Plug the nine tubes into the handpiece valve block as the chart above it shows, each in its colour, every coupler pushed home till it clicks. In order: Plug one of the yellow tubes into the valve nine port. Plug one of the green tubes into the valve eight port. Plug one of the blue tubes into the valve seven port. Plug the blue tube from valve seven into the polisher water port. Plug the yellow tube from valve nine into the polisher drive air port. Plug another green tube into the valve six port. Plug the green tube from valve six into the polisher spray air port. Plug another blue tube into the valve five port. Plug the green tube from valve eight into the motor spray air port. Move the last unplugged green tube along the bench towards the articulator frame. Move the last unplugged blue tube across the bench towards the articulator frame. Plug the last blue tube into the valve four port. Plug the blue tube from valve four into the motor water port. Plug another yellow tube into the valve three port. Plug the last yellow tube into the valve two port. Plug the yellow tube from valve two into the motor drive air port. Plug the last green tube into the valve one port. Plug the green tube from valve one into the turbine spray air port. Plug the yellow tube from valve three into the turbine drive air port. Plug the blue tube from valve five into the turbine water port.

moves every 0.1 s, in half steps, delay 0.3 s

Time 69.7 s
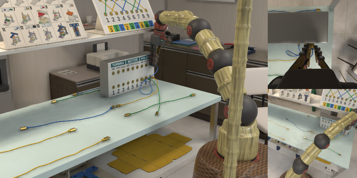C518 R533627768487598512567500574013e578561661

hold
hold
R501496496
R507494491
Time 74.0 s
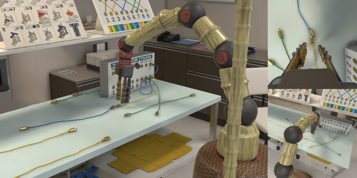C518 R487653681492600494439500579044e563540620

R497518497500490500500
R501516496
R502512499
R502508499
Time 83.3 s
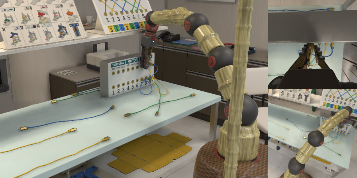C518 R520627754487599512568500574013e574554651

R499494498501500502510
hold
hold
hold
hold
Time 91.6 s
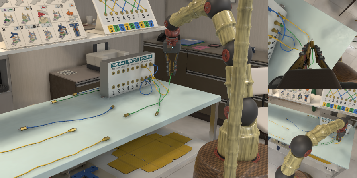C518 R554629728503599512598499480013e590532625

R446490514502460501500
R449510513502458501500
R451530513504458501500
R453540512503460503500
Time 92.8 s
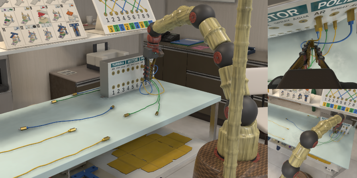C518 R523641739489599513578500562013e577544639

R482508514
R488500507
hold
hold
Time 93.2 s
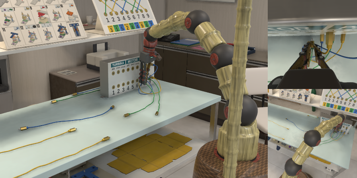C518 R517647744487598512567500574013e573550645

hold
R498496501
R495496503
R492498506
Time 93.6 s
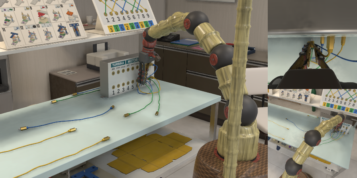C518 R516647745486598512567500574013e573552646

R492496506
R493488504
R493482504
R492480506
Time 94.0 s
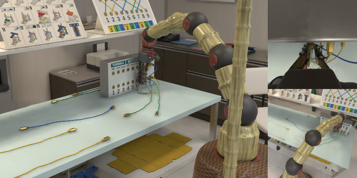C518 R515647746486598512567500574013e572553647

R490482507
R489486509
R489490509
R489492509
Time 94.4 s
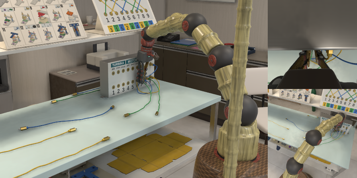C518 R514647746488599510567501574013e571554649

R489492509
R492494506
hold
R492494508
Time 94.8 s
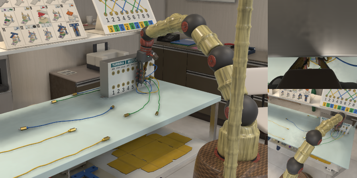C518 R513647747488599511567500574013e570555650

R489492509
hold
R487492511
R487492511505500504500
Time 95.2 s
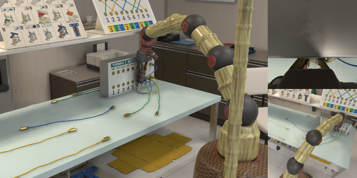C518 R513647747488599510567500574013e570556650

hold
hold
R495494503
R503494497
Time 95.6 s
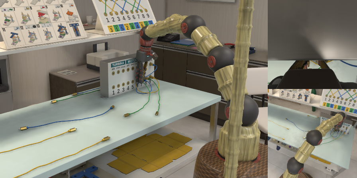C518 R513647748489599510567500574013e569557651

R504494495
R504494495
hold
hold
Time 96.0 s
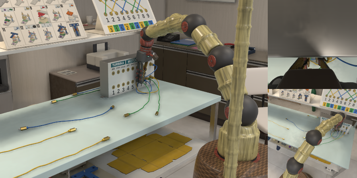C518 R513647747487599512567500574013e570555650

hold
R501492496500500500510
hold
hold
hold
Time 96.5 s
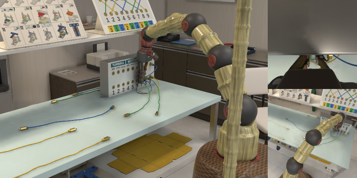C518 R513647747487598512567500574013e571554648

R503496497
hold
R501498498
R501490496
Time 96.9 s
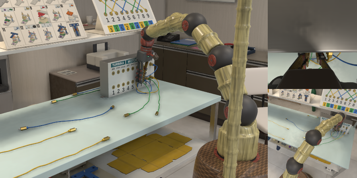C518 R513646747487598512567500574023e571554648

R504482495
R509466490
R515452483
R521434477
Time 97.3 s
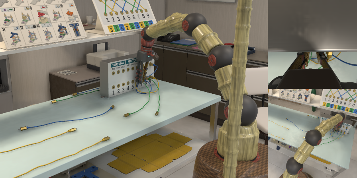C518 R514646747487598512567500574023e571553648

R527424470
R531418463500498500500
R529420454500494500521
R521434441498488499500
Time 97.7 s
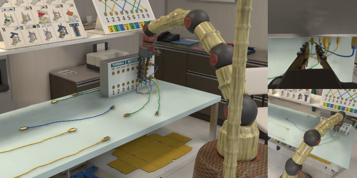C518 R517636744487598512567500574023e575547642

R509452432499482498500
R493476421499472498500
R479492413499466498500
R474504408497462497500
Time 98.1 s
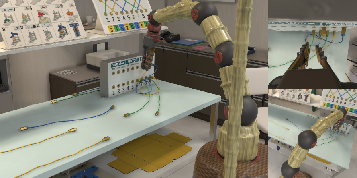C518 R522622734486598511562500578024e580538632

R474510408497462497500
R473518409499460498500
R475524412499460498500
R476530414499460498500
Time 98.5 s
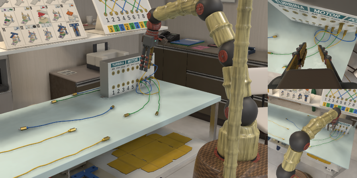C518 R519620719485599508545499589044e581533624

R476536416499462498500
R476540416499462498500
R478538417499462498500
R478538417499460498500
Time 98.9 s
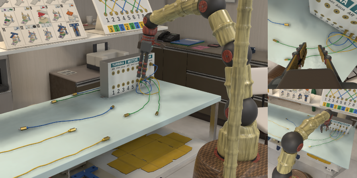C518 R513626701486599504518499598044e582530616

R478536417499460498500
R476536414499460498500
R476532414498462499500
R477528412500462500500
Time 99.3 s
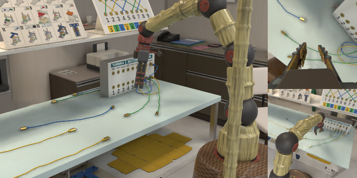C518 R508634684487599500490499600044e581529610

R478526415501462498500
R479526417501462498500
R481530426499462498500
R485530444498464499500
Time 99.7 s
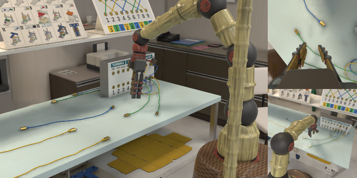C518 R502643664490599496460499592044e580529603

R490528462500468500500
R497524481500478500500
R502516492500486500500
R502506499
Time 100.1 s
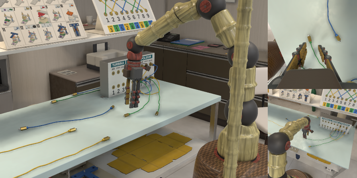C518 R498649650493600494437500578044e577529600

hold
hold
hold
hold
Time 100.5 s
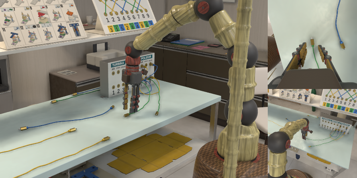C518 R498653649494600494431500572044e576530601

R503498503
R505498505500498500500
hold
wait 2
R501500498499498502480
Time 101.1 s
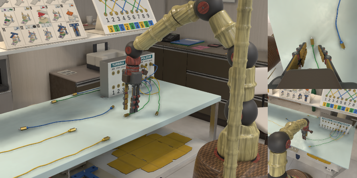C518 R498653649494600494430500572044e576530601

R499506498499496502500
R499514498499494502500
R499518498500492500500
R499518498
R501516498
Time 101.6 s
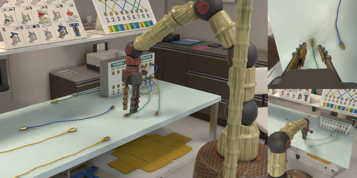C518 R497654649493600494429500570044e575531601

R502510499
R504506501
R504504501498500501476
hold
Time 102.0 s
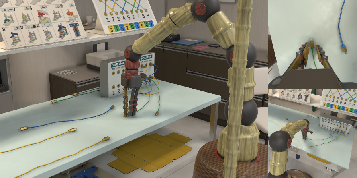C518 R497658649494600493427500568024e573532602

hold
hold
Re493494504
R502504501
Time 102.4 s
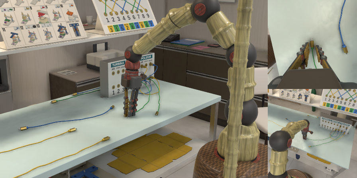C518 R497658649493599492427500568024e573532603

hold
hold
hold
hold
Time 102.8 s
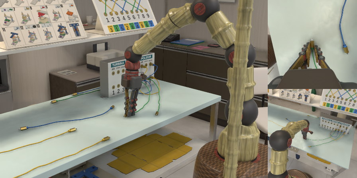C518 R497658648494599492427501568014e573532603

hold
hold
R502492501
R503482503
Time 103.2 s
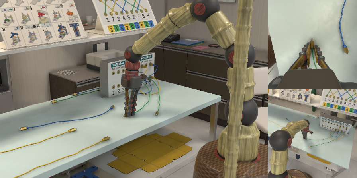C518 R497658649494600492427501568013e572532603

R509470511502504501500
R516462525500510500500
R522458548499518502500
R528458570499526502500
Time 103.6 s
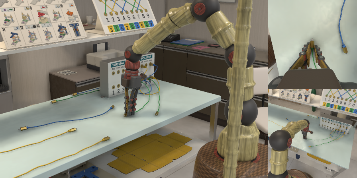C518 R497657649493599492427500568013e573531603

R534462586499534502500
R538464594498538499500
R539464598500540500500
R539462598500538500500
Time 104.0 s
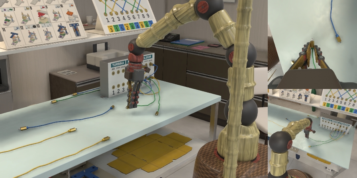C518 R500650658491599493435500576013e577530604

R538458596501538502500
R538452594501540502500
R537450591501540502500
R537448591499540502500
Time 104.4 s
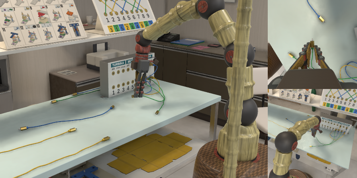C518 R509642680489599495461501592013e580530612

R535448591500538500500
R535448591502538501500
R535450591501538502500
R539454592501540502500
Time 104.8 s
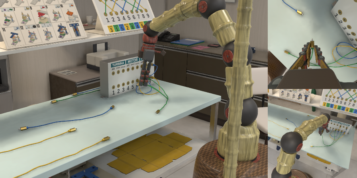C518 R515633697486599497486500599013e582531617

R538462594501540502500
R538474596502540501500
R537484598504538501500
R538492600504538501500
